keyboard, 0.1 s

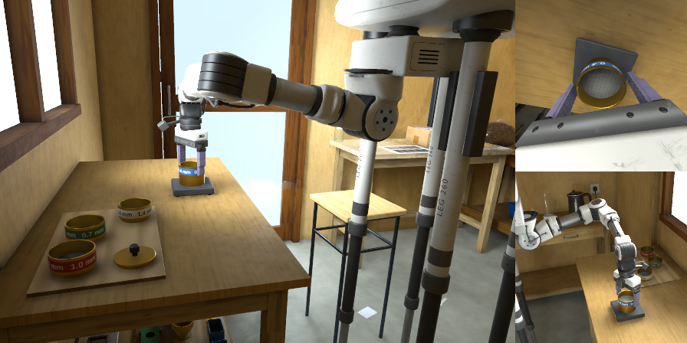R -193 297 1094, 0 100 0, -68 0 73, 94. Base. Camera 370, 1 27 96, 100 -3 0

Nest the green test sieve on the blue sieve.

> a1 r6 s1
